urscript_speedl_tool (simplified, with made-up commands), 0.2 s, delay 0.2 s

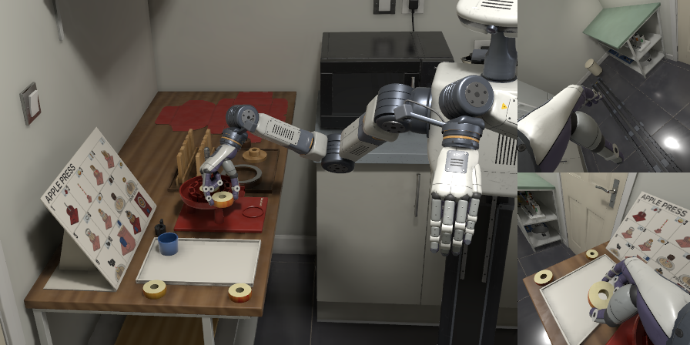R -131 898 1603, 16 91 -39, -92 -1 -40, 34, tips 15 13 124, 15 78 126, 6 45 62, -10 42 56, -22 42 51. L 285 642 1015, 0 100 0, 31 0 95, 96, tips 15 12 123, 21 -106 124, 4 -106 125, -13 -107 122, -28 -104 102. Base. Camera 1059, -2 46 89, 100 4 0

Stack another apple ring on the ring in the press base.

right: speedl(in_tool([-0.120, -0.028, -0.188, 0.00, 0.00, 0.00]), a=5)
right: rq_move(207)
right: set_thumb([0.000, 0.000, 0.000])
right: set_index([0.000, 0.000, 0.000])
right: set_middle([0.000, 0.000, 0.000])
right: set_ring([0.000, 0.000, 0.000])
right: set_little([0.000, 0.000, 0.000])
left: speedl(in_tool([0.000, 0.000, 0.000, 0.00, 0.00, 0.00]), a=5)
left: rq_move(0)
left: set_thumb([0.000, 0.000, 0.000])
left: set_index([0.000, 0.000, 0.000])
left: set_middle([0.000, 0.000, 0.000])
left: set_ring([0.000, 0.000, 0.000])
left: set_little([0.000, 0.000, 0.000])
set_base([0.000, 0.000, 0.00])
